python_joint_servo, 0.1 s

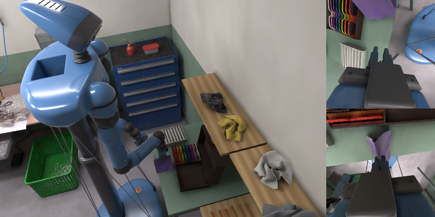R joints -39 -7 92 0 -85 38, 318 -26 102, 0 0 -100, 1 -100 0, 6. L joints -25 -38 99 9 -25 -77, 251 117 78, 50 -31 -81, -85 0 -52, 18. Torso joints 841. Base. Camera 201 -1064 1463, 12 75 -66, 97 -24 -9
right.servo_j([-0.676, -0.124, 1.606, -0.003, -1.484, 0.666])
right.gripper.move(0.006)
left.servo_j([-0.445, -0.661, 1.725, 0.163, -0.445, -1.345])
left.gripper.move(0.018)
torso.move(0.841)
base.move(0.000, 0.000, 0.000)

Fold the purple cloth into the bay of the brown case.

right.servo_j([-0.676, -0.131, 1.664, -0.003, -1.537, 0.666])
right.gripper.move(0.002)
left.servo_j([-0.445, -0.661, 1.725, 0.162, -0.445, -1.344])
